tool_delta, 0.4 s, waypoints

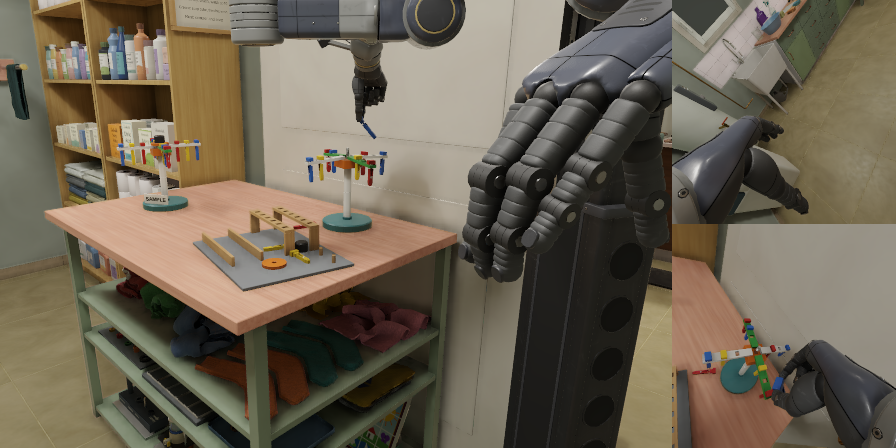R 62 87 1262, -8 99 7, 25 -5 97, 9, tips 15 30 124, 15 62 125, 7 44 69, -10 41 61, -22 40 55. L 135 86 267, 0 100 0, 96 0 27, 96, tips 15 12 123, 21 -106 124, 4 -106 125, -13 -107 122, -28 -104 102. Base. Camera 1215, 0 28 96, 100 0 0

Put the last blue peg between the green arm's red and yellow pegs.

R494518512487534536491t501505499i501497499m500500500r500500500l500500500 L500500500 B500500500
